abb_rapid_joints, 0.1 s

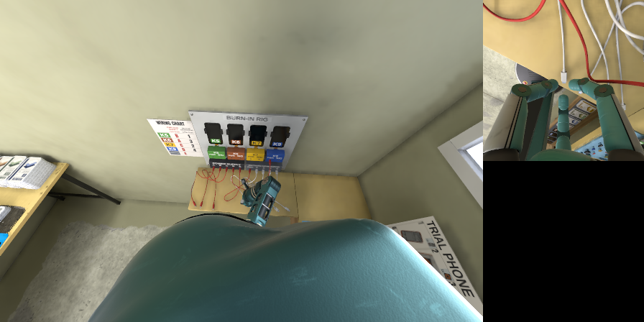R joints 55 6 83 35 -107 71, 294 -214 59, -5 0 -100, -51 -86 3, 22, tips 0 -19 153, 16 10 152, -17 10 152. Torso joints 828. Base. Head -30 57. Camera 90 -34 909, 47 -27 -84, -49 -87 0
MoveAbsJ [55.5,6.5,83.3,35.1,-106.9,71.3], vmax, fine, tool0;
g_MoveTo 21.9;
Set_thumb [0.0,-19.2,152.6];
Set_index [16.5,9.5,152.5];
Set_middle [-16.9,9.8,152.0];
Set_torso [827.8];
Set_base [0.0,0.0,0.0];
Set_head [-29.6,57.3];

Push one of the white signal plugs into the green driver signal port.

MoveAbsJ [55.2,7.4,78.3,34.4,-103.6,68.8], vmax, fine, tool0;
g_MoveTo 22.0;
Set_thumb [0.0,-18.8,152.0];
Set_index [15.8,9.0,152.0];
Set_middle [-16.8,10.1,152.0];
Set_base [0.1,0.0,0.0];
